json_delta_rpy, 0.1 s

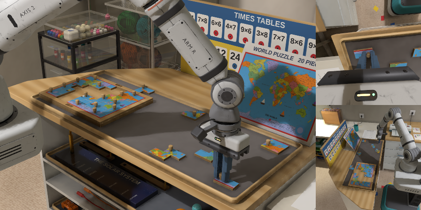R 407 -484 28, 0 0 -100, -2 100 0, 12. Base. Camera -355 -1034 667, 63 64 -44, 71 -71 0

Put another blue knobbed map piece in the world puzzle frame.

{"arm": {"grip": 0.06}}
